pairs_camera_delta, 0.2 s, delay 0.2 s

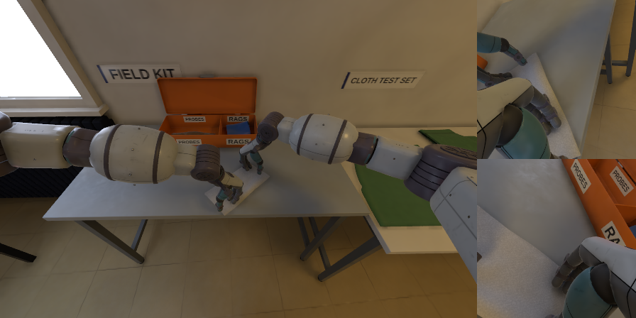R 69 46 797, 21 81 54, -71 -25 65, 45, tips 21 26 153, 30 91 154, 6 91 155. L -46 172 671, -20 83 52, -65 28 -70, 46, tips 21 -25 153, 30 -92 154, 6 -91 155. Base. Head 0 45. Camera 1447, 0 -71 -71

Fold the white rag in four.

R: position x=-16 y=+0 z=+4 rotation rx=-0.2 ry=-7.4 rz=-7.7 grip=+2 thumb thumb_x=+0 thumb_y=+0 thumb_z=+0 index index_x=+0 index_y=+4 index_z=+1 middle middle_x=-1 middle_y=+1 middle_z=+0 | L: position x=+20 y=+12 z=-8 rotation rx=+0.1 ry=-7.8 rz=-7.7 grip=+1 thumb thumb_x=+0 thumb_y=+0 thumb_z=+0 index index_x=+0 index_y=-1 index_z=+1 middle middle_x=+0 middle_y=+0 middle_z=+0 | base forward=+0 left=+0 turn_left=+0.0
